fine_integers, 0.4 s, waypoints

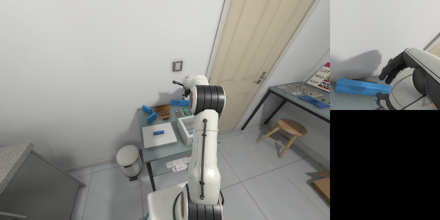R 808 -265 130, 17 4 -98, 76 -64 11, 34, tips 22 39 177, 34 93 178, 9 95 178, -14 57 94, -30 56 85. Base. Camera 24 133 710, 73 -20 -65, -26 -97 0
80785,-26529,12976,27970,13214,2714,3421,2152,3852,17662,3375,9342,17823,902,9464,17794,-1419,5673,9397,-3024,5583,8509,0,0,0

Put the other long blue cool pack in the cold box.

81076,-26659,12633,26257,16234,1564,3003,2145,4179,17545,3376,9061,17706,901,9119,17680,-1419,5691,9273,-3024,5583,8409,-8,3,-1
